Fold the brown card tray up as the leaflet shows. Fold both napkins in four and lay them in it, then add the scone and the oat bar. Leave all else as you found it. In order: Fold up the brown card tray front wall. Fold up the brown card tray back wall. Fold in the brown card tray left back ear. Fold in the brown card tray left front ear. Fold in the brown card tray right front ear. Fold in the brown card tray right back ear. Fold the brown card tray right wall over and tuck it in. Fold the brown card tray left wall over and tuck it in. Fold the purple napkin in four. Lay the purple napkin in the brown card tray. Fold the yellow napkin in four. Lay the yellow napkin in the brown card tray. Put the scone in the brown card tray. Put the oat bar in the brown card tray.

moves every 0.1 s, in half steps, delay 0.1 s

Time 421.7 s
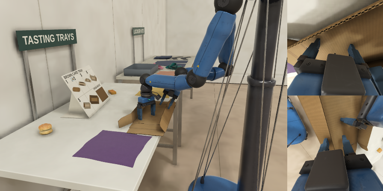C517 R530621596459591511412458523045e628568617 L503632582500600501576500565094e564562531

R480526504
R486522503
hold
hold
hold
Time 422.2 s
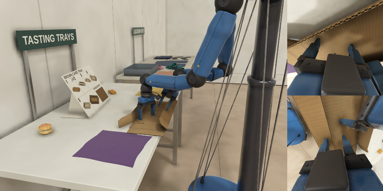C517 R528623596460591511412458523045e627568616 L503632582499600501576500565094e564562532

hold
hold
hold
hold
hold
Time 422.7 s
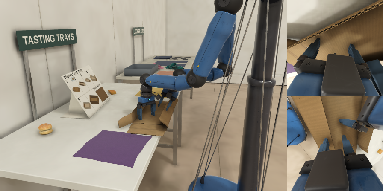C517 R528623596459591511412458523045e627568616 L503632582499600501576500565094e564562532

hold
hold
hold
hold
hold
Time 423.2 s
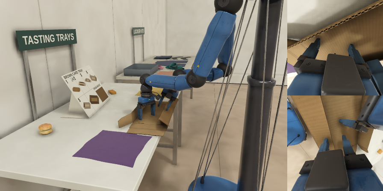C517 R528623596459591511412458523045e627568616 L503632582499600501576500565094e564562532

hold
hold
R490518502
R488522503
R488520503
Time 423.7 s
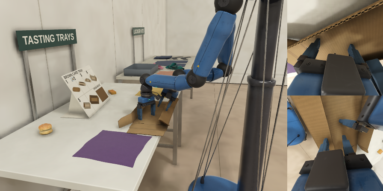C517 R528624596459591511412458523045e626568616 L503632582499600501576500565094e564562532

hold
hold
R492514502
R498500500
R508484498
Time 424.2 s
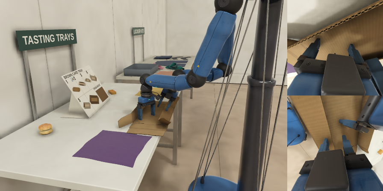C517 R528623596460591511412458523045e626568616 L503632582499600501576500565094e564562532

R518476496
R523476493
R529482492
R535488490
R539496491
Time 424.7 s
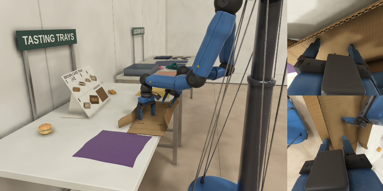C517 R536618594459591511412458523045e633567619 L503632582500600500576500565094e564562531

R539500489
R535502490
R531504491
R518502496
hold
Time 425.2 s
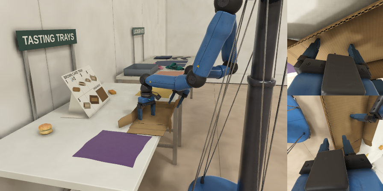C517 R545617592459590511413457523045e639566624 L503632582500600500576500565094e564562531

hold
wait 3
R498502498
hold
hold
R496502501
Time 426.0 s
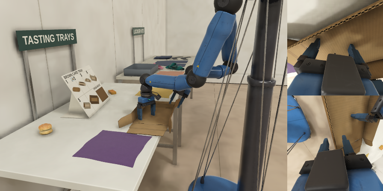C517 R545618592459590511412457523045e639566624 L503632582500600500576500565094e564562531

hold
R498502500498504498500
R502498508495514497500
R507494515493526495496
R513492520490532494500
R513490524490534494489
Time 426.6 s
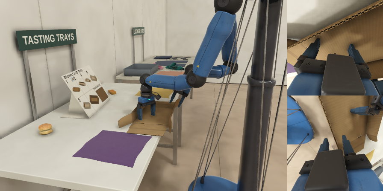C517 R547616594464592513417462540045e639566624 L503632582500600500576500565094e564562531

R516492525492534493500
R516492527492532493494
R519494531490532494500
R520498533490534494493
R520502534492534493500
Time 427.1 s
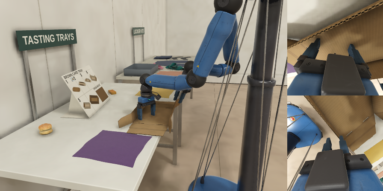C517 R553614602473595515432471567021e642565623 L503632582500600500576500565094e564562531

R520502534493534495494
R520506534491532496500
R520508536490532494494
R520510536492534493500
R520512536492532493500
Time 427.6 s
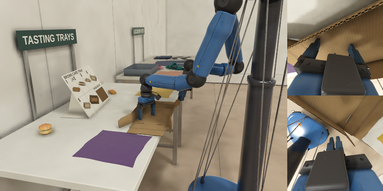C517 R559616612482597514456480588008e647564620 L503632582500600500576500565094e564562531

R518514537490532494500
R516514533490534494491
R513516532492534493500
R511518532492532493500
R507520529490532494500
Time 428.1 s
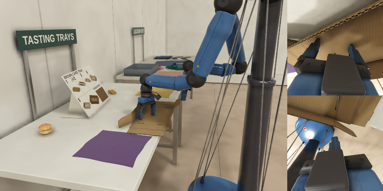C517 R565620621492599509485490598000e649564613 L503632582500600500576500565094e564562531

R501522524491534496500
R498524519493532495500
R495524515492532493500
R495520513492532493500
R496518511492530493500
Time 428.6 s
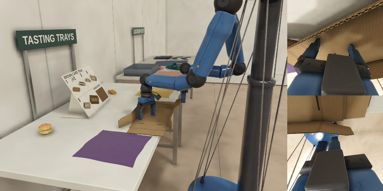C517 R565626626498600502516498599000e644565610 L503632582500600500576500565094e564562531

R497510507495520497500
hold
hold
R496502501
R495502503
R484500518
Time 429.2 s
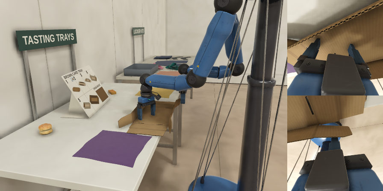C517 R565627627500600500525500597000e642565609 L503632582500600500576500565094e564562531

R468500532
R454502535
R447502528
R440502517
R436500506
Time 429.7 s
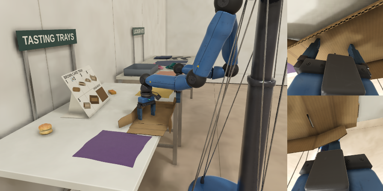C517 R555627634500600500525500597000e629568611 L503632582500600500576500565094e564562531

R437500493
R442500480
R450502470
R459502464
R469500464
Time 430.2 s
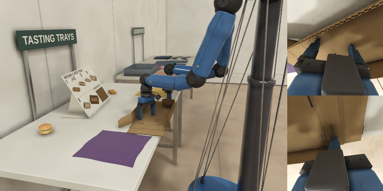C517 R540627629500600501525499597000e618568615 L503632582500600500576500565094e564562531

R479498472
R496492509
R506484544
R506488538
R501496514
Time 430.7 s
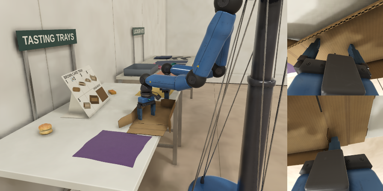C517 R538624630500600500525500597000e616568615 L503632582500600500576500565094e564562531

hold
hold
R493510479
R489516457
R487512450
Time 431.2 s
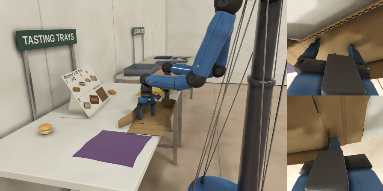C517 R538625628500600500525500597000e616568615 L503632582500600500576500565094e564562531

R487504450
R493502452
R500502455
R507502459
R511500467
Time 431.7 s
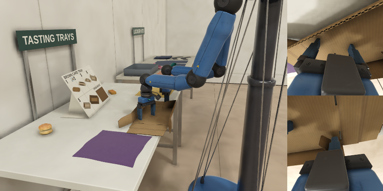C517 R537626614500600501525499597000e617568614 L503632582500600500576500565094e564562531

R506500482
R498502498
R487502517
R482502537
R487502552
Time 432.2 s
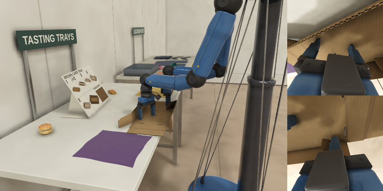C517 R537626614500600500525500597000e616568614 L503632582500600500576500565094e564562531

R495502561
R501498567
R502496575
R496488573
R490480564
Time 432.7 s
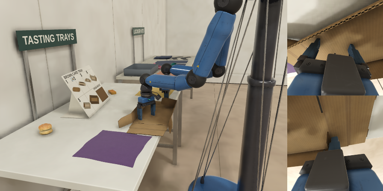C517 R537625632500600500525500597000e614568616 L503632582500600500576500565094e564562531

R492486539
R495496513
hold
hold
R483492506
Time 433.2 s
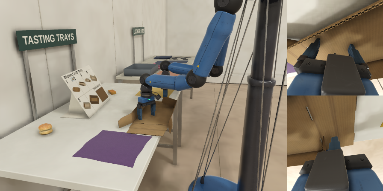C517 R536623639500600500525500597000e612568616 L503632582500600500576500565094e564562531

R468480513
R457474518
R451472519
R443472519
R434474517
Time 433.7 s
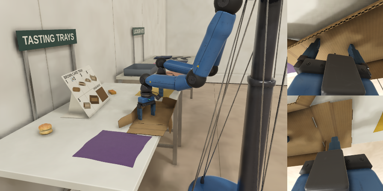C517 R526616642500600500525500597000e600566620 L503632582500600500576500565094e564562531

R427480512
R422486507
R417490504
R415492503
R416498500
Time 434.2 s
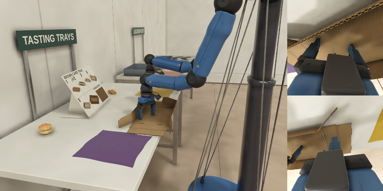C517 R506611645500600500525500597000e580558625 L503632582500600500576500565094e564562531

R420506499
R434526496
R451544492
R474556493
R489558498
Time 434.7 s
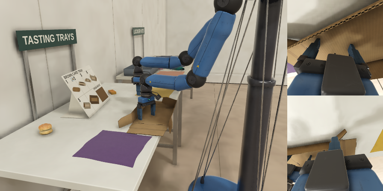C517 R489618643500600500525500597000e565548626 L503632582500600500576500565094e564562531

R498556498
R500546500
R500528500
hold
hold
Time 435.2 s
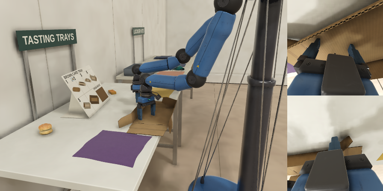C517 R489629643500600500525500597000e563547627 L503632582500600500576500565094e564562531

hold
R519506512
R540510524
R552508523
R556504512
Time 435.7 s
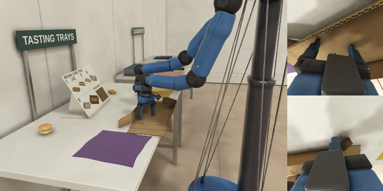C517 R495629646499600500525500597000e572553627 L503632582500600500576500565094e564562531

R559504497
R558502483
R552502468
R545504455
R531504446
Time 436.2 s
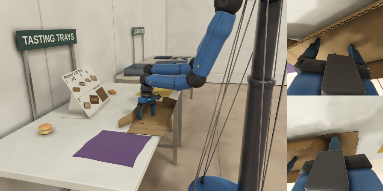C517 R511629642499600500525500597000e589562622 L503632582500600500576500565094e564562531

R518504441
R503502440
R489502441
R476502448
R470502456
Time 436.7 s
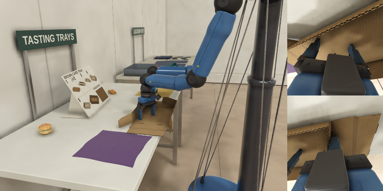C517 R513630626500600501525499597000e591563617 L503632582500600500576500565094e564562531

R466502467
R464500475
R477502487
R493502497
R515502513
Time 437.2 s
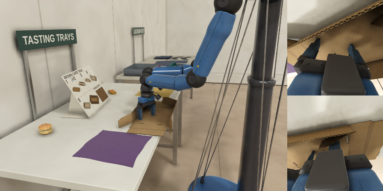C517 R506630619500600501525499597000e586561615 L503632582500600500576500565094e564562531

R531500528
R534502542
R528502553
R525492564
R524480572
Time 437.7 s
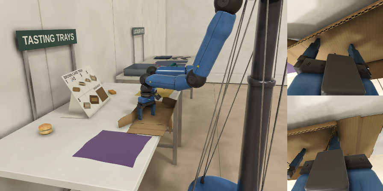C517 R515629629500600500525500597000e594564618 L503632582500600500576500565094e564562531

R520464563
R516456546500500498500
R510472525
R500492508
hold
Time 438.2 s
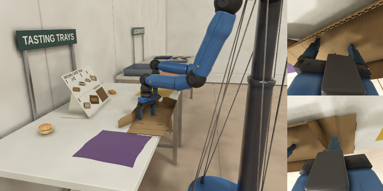C517 R520621642500600500525500597000e596565621 L503632582500600500576500565094e564562531

hold
R500484498 L505508497
R503466493 L503492495
R504458483 L499478494
R506458472500500500514 L494466493500502500485
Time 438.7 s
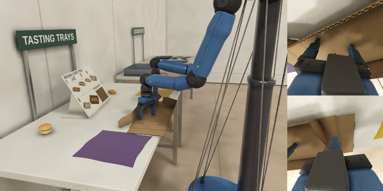C517 R519616640500600500525500597000e597565620 L503631581500600500576500565094e565563531

R507466456 L494460491
R503476440500500500533 L490456490500500500468
R501486430 L485452489500496500500
R500492426500500500540 L479452486500492500473
R499498422500500500530 L469456480500486500500
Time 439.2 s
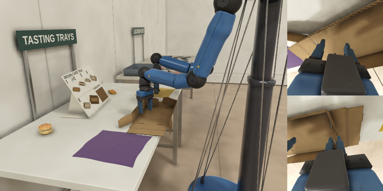C517 R521608625500600500525500597029e599566616 L500619578500600500575500566055e563563530

R499504422498500498535 L459464474500478500480
R500514428 L450472470500474500500
R502528436500500500525 L444480469498472500481
R506546454 L442488468498472500500
R507560474498500500508 L441494466500474500487
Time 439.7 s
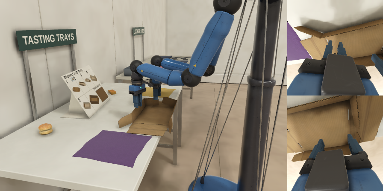C517 R521611607500600501525499597086e599566613 L489611572500600500561500579013e557560530

R504562489 L441498466500474500500
R503558495 L441504466500474500500
R502550498 L446514467500474500500
R502540500 L454524469500474500500
R500528500 L466536475500476502500
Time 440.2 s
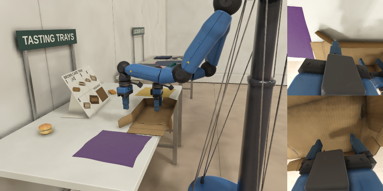C517 R522628604500600500525500597094e601566612 L471613561501600500537500593000e543554530

R500520500 L477544480500480502500
R500516500 L490548490498488500500
R500516500 L497546497
R500516500 L500542498
R502522500 L500536498
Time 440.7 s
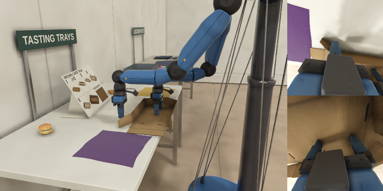C517 R521632603500600500525500597094e600566612 L467625558500600500525500597000e540551530

R502524500 L498520500
hold
hold
hold
hold
L494504501
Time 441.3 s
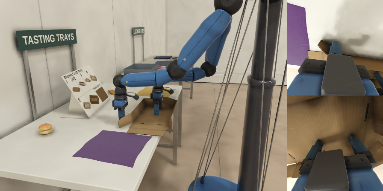C517 R521632603500600500525500597094e600566612 L467628558500600500525500597000e539551530

hold
L494504501
L494502501
hold
hold
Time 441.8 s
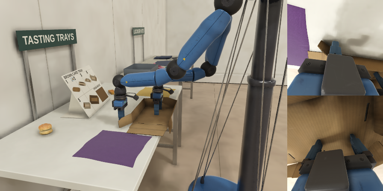C517 R521632603500600500525500597094e600566612 L467629558500600500525500597000e539551530

L510506479
L524510460
L537510455
L543504462
L552504474
